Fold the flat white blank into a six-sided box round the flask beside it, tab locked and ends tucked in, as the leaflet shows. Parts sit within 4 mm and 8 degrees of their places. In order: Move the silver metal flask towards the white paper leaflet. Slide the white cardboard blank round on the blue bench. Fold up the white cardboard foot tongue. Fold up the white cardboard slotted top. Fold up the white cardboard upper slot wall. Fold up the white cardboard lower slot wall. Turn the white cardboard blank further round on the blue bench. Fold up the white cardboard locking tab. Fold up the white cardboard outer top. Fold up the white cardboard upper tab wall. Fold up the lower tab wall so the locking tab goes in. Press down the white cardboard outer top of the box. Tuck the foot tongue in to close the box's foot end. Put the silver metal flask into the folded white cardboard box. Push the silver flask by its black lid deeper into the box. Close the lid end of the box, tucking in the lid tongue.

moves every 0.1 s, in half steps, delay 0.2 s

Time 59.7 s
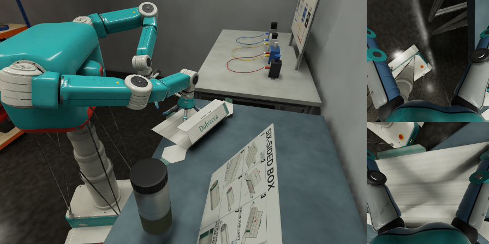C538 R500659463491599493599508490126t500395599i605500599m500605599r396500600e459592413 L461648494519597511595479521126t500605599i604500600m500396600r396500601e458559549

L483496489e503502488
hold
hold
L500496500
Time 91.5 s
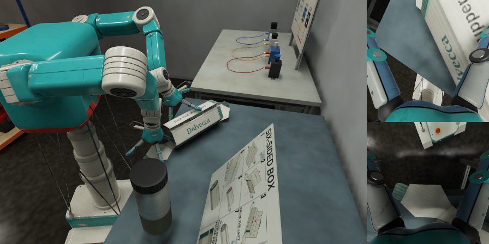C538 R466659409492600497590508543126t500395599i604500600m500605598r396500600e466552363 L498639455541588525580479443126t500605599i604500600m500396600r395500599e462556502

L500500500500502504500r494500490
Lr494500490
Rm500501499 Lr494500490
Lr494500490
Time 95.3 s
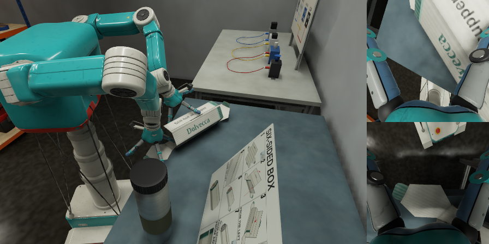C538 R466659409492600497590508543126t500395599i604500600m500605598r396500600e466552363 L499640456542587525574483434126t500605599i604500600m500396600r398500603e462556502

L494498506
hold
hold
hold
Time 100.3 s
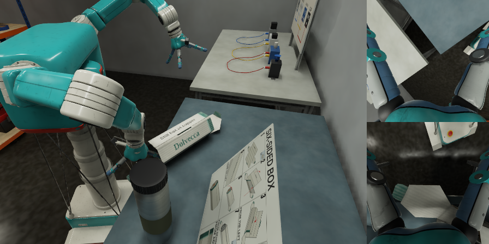C538 R453659387492600497590508543126t500395599i604500600m500605598r396500600e455554338 L505601506538592502475512404126t500605599i604500600m500396600r398500602e443530560

Rm500498503 Lt500499501i501500499m500499499r497500497
Lt500484515i491500509m500509509r507500507
Lt500456530i464500526m500536526r534500524
Lt500428528i439500530m500561530r560500530
Lt500411507i430500521m500570521r570500521
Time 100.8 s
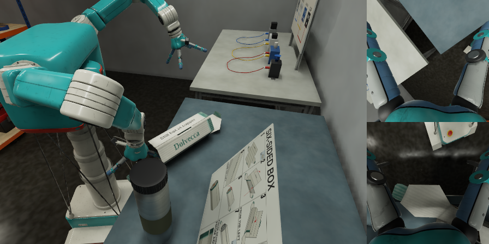C538 R454659387492600497590508543126t500395599i604500600m500605599r396500600e455554338 L505601506538592502475512404126t500594610i599500605m500401605r401500605e443530559

Lt500413481i442500508m500558508r558500508
Rm500499501
hold
Lm500505499
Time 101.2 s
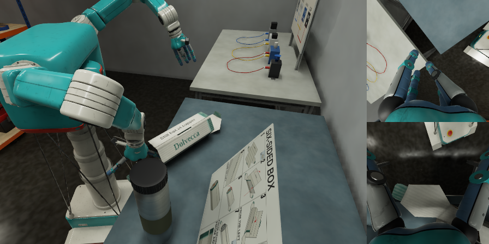C538 R454659387492600497590508543126t500395599i604500600m500605599r396500600e455554338 L505601506538592502475512404005t500490620i529500632m500471632r471500632e443530559

R496504498 Lt500496497m500507499
R496504500 B500500499
L500498496t500495496m500506498 B501500496
R496504502496498506500 L504498492500502500500m500507498 B502500492
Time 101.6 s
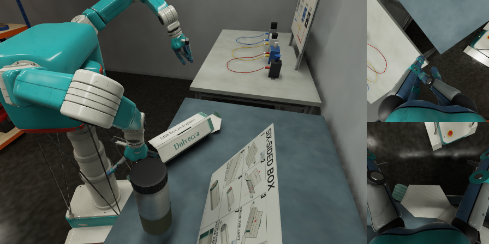C538 R454659387492600497590508543126t500395599i604500600m500605599r396500600e455554338 L505601506538592502475512404000t500481615i518500631m500474632r481500631e443530559

R496506502 L505498486500504500500 B502500487
R494504502496498506500 L503496484500504500500t500496496m500502499 B502499484
R494504504496498506500 L503496486t500496496m500502499 B503499483
R496504506496496506500 L503498488500502500500t500497497 B504498482
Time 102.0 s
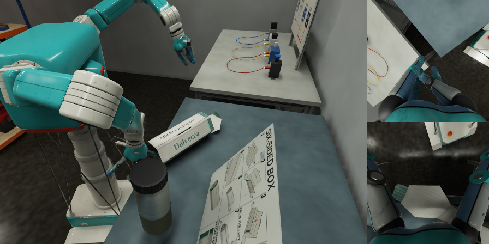C538 R453659387492600497590508542126t500395599i604500600m500605598r396500600e455554338 L508601502538593500471512405000t500480614i518500631m500476631r482500631e446530557

R498506510496494506500 L501498488t500499498m500503499 B504497480
R500504510496494506500m500498503 L499496488500502500500 B504497479
R501504512498494506500 L500496490t500497498m500503499 B505496479
R501506514498494506500 L500496494t500497498m500503500 B505495479
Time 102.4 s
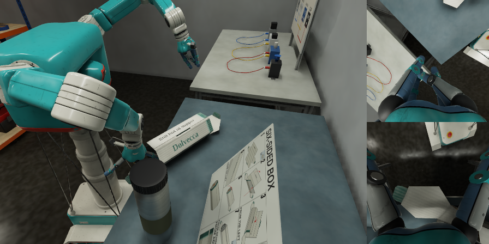C538 R452659386492600497591508541126t500395599i604500600m500605598r396500600e451555337 L513601492538593498464512407000t500480613i518500631m500476631r482500631e455531552

R505506516496494506500 L500498496 B505494481
R505504516496492506500 L498498498t500499499 B505493480
R505506516496492506500 B504492482
R505506514496494506500 L498496498 B503491483
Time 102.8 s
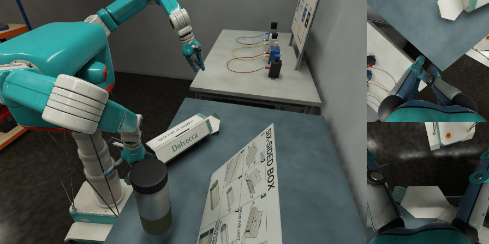C538 R451659386492600498591508540126t500395599i604500600m500605599r396500600e448555336 L518601482537593495457512410000t500480613i518500631m500475631r482500631e465531546

R505504514496494506500 B503490483
R505504514496494508500m500499501 L498498498 B502490484
R507506512496494508500 L498500500500498500500 B501489487
R505506512496494506500m500499501 L496498504 B501488487
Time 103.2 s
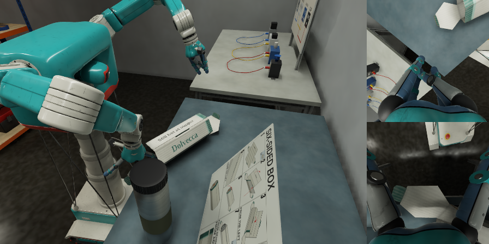C538 R452659386493600498591508540126t500395599i604500600m500604600r396500600e446555336 L522600474537593493452512413000t500481614i518500631m500476631r482500631e473531541

R502504508496496506500 B501488490
R504504506496496506500 L498498504500498500500 B500487493
R504504506496496506500 L496498508
R502504504 L494496510500498500500
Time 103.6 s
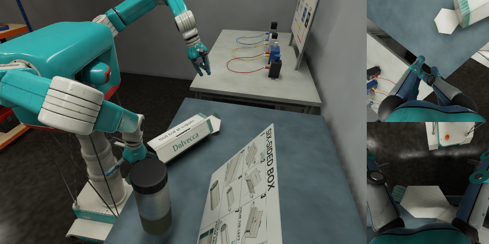C538 R453659386492600498591508541126t500395599i604500600m500605599r396500600e445556336 L523601471537593492451512414000t500481614i518500631m500476631r482500631e477531539

R500504504 L498498508500498500500
R500504502496498506500 L500498504
L500498502
L498498502
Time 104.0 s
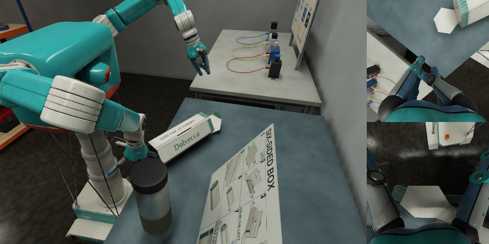C538 R454659387492600497590508542126t500395599i604500600m500605599r396500600e446556337 L523601472537593492452512413000t500481614i518500631m500476631r482500631e477530540

L498498502
R498504500 L498498502t500498498
L500498502
L500498502500498500500
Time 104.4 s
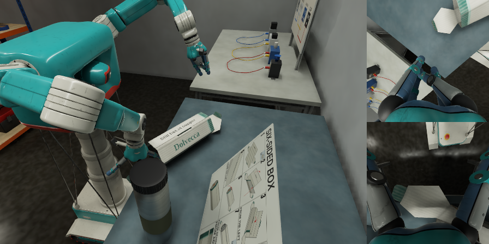C538 R454659387493600497590508542126t500395599i604500600m500605599r396500600e446556337 L523601472537593492452512413000t500481614i518500631m500476631r482500631e477530540

R500498500500500500500 L500498500500500500500t500497498 B500500500
Lt500496497m500504500e496490494
Lt500497498e491476486
Le487466483
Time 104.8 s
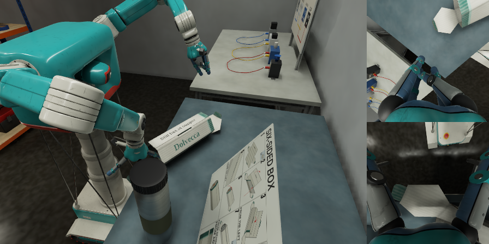C538 R454659387494600498590506542126t500395599i604500600m500604601r396500600e446556337 L523601472537593492452512413000t500481614i518500631m500476631r482500631e477530540

Rm500500499 Lm500503499e485464481
L500500500498502498500t500495496e485470483
R496506500m500501499 L510516496486518491500e495498512
R496512500 L522534491473538481500m500504499e504530546
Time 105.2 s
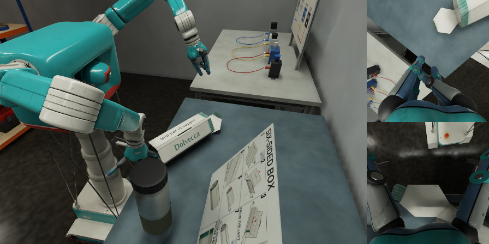C538 R454659387494600497590507542126t500395599i604500600m500604600r396500600e446556337 L523601472537592492451512413000t500480614i518500631m500475632r482500631e475524537

L528546489465550476500e511554560
Rm500500499 L529546485463552474500m500505499e511562558
L529544481463552474500m500504499e512566547
L527544483463550476500m500505499e517550515
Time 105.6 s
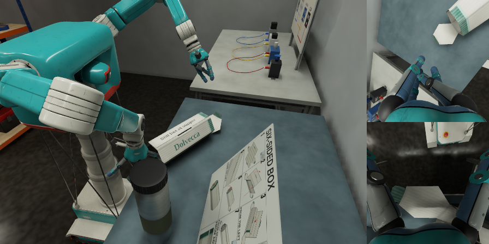C538 R454659387495600498591505542126t500395599i604500600m500605599r396500600e445557337 L528608469543582462430505429000t500479613i518500631m500475631r482500631e475529543

L529540487465546476500m500504499e519520477
L529536487467544476500e526528463
L529534483467544478500t500498497e531562475
L529542485465546478500
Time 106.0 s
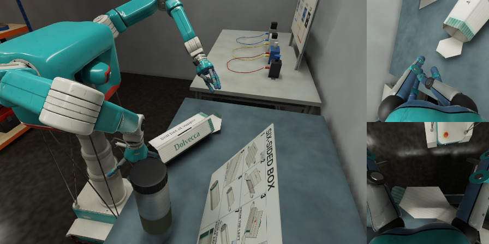C538 R454660387495600498591505542126t500395599i604500600m500605598r396500600e445557337 L534617465537560429410505457000t500479613i518500631m500475631r482500631e478538546

L527544485465546478500t500499498
L523542481469542479500t500496496
L521538481471538481500t500497497e516620457
L509556484477528485500
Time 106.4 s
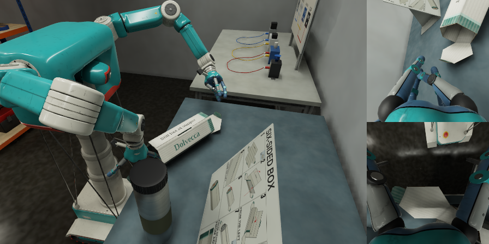C538 R454660387495600498591505542126t500395599i604500600m500605598r396500600e445557337 L540627461517535408402515488000t500480612i518500631m500475631r482500631e486555539

L495584484486516491500
Rm500499501 L489570482492508494500
L496530490t500497498
L500504500
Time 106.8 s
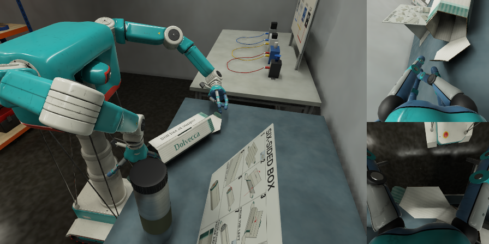C538 R454660387495600498591505542126t500395599i604500600m500605598r396500600e445557337 L540642457501521402403523504000t500479612i518500631m500475631r482500631e487581529

L500498502
Lt500497497
hold
hold
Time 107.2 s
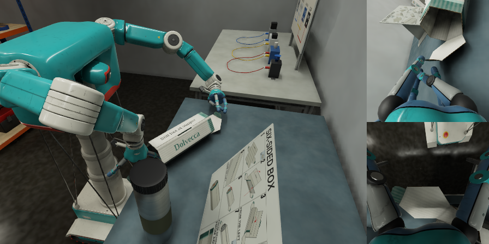C538 R454660387495600498591505542126t500395599i604500600m500605598r396500600e445557337 L540643457501520402403524504000t500479612i518500631m500475631r482500631e487586527

L498458498502498498500t500497497
L494420492504498496500
L477416473506498492500t500496496
L458436450510500490500
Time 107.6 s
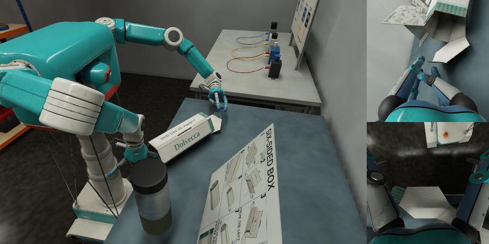C538 R454660387495600498591505542126t500395599i604500600m500605599r396500600e445557337 L540638456502521402403525503000t500479612i518500631m500475631r482500631e487583528

L447454436510500490500t500498498m500503499
L441472433508500492500
L437488431506500494500
L441498435504502496500
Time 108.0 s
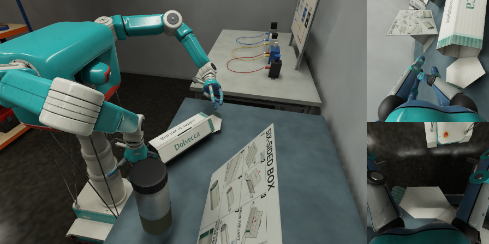C538 R454660387495600498591505542126t500395599i604500600m500605598r396500600e445557337 L531626445505527404405531504000t500479612i518500631m500475630r482500631e488565533

Rm500499502 L462506458
L487510487502500500500
L498510500
R496506498 L500508500500500500500
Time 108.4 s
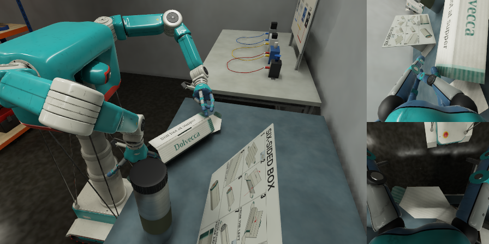C538 R454660387495600498591505542126t500395599i604500600m500605599r396500600e445557337 L521626434505529404406534505000t500479612i518500631m500475630r482500631e488565532

L498506500
Rm500499501 Lr496500501
L498502500
Lr495500501
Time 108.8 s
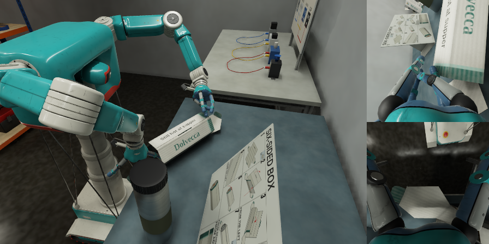C538 R454660387495600498591505542126t500395599i604500600m500605599r396500600e445557337 L522627434505529405406534505000t500479612i518500631m500475630r486500630e488566532

hold
Lr494500501
Lr492500502
hold
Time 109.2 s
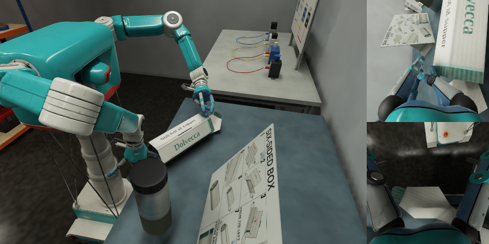C538 R454660387495600498591505542126t500395599i604500600m500605599r396500600e445557337 L522627434505529405406534505000t500479612i518500631m500475630r486500630e488566532

Lr491500502
L498500500
L498492500
L502484506r491500502
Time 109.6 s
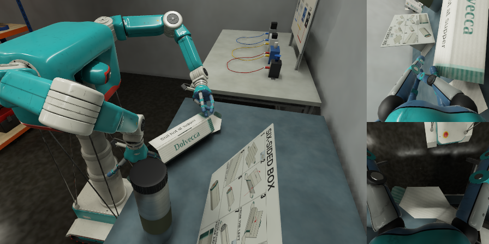C538 R454660387495600498591505542126t500395599i604500600m500605599r396500600e445557337 L522627434505529405406534505000t500479612i518500631m500475630r485500630e488566532

L527484531498500502500r493500501
L553492558496500504500r499500500
L563502571494500506500m500503500r504500499
Rm500498502 L561514571494500506500r505500499
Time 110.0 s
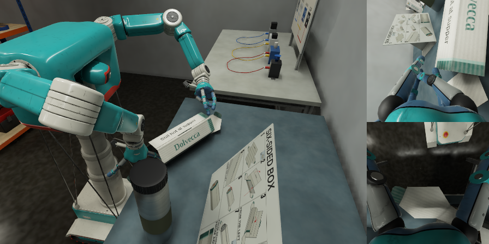C538 R454660387495600498591505542126t500395599i604500600m500605599r396500600e445557337 L525625439505529404406533505000t500479612i518500631m500475630r477500632e488564533

L553534566490500508500
L545552556488500511500
L530572537492500508500
L515578517
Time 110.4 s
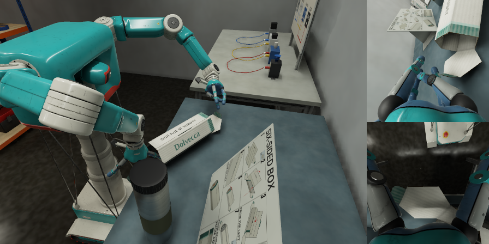C538 R454660387495600498591505542126t500395599i604500600m500605598r396500600e445557337 L538631454503523403404527503000t500479612i518500631m500475631r481500631e488570533

L502550506
L500514500
hold
L500498500
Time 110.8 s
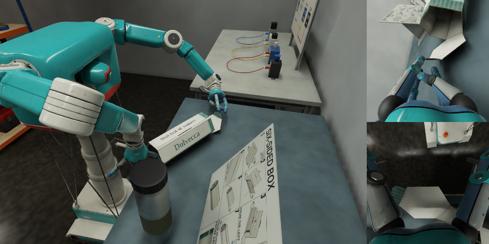C538 R454660387495600498591505542126t500395599i604500600m500605599r396500600e445557337 L541643458502521402403525503000t500479612i518500631m500475631r482500631e487586528

hold
Rm500498503
hold
hold
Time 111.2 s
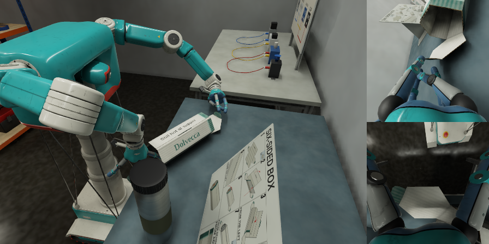C538 R454660387495600498591505542126t500395599i604500600m500605599r396500600e445557337 L541644457503521402403525503000t500479612i518500631m500475631r482500631e487586528

L488498491
L477494479
L475480477490500510500
L475464481481500523500
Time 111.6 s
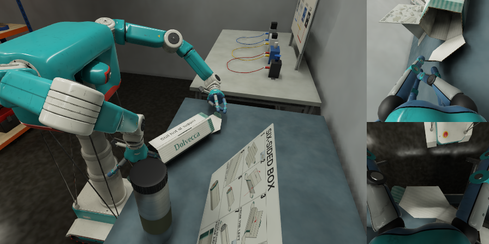C538 R454660387496600499591505542126t500395599i604500600m500605599r396500600e445557337 L539644456503521402403525503000t500479612i518500631m500475631r482500631e487585528

Rm500499501 L473462479477502527500
L473466477479502523500
L477478481498500502500
L485488489517500479500e506452508
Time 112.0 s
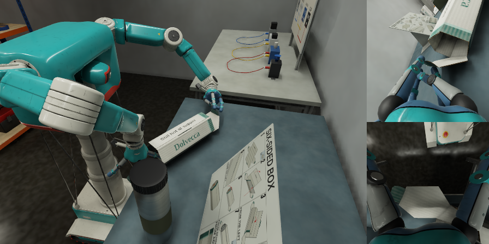C538 R454660387496600498591505542126t500395599i604500600m500605599r396500600e445557337 L533637451500508400401510501000t500479612i518500631m500475631r482500631e487584530

L492498494521500475500
L492504494515500483500
L494504496511500487500i502500500
L494504496510500490500r501500500
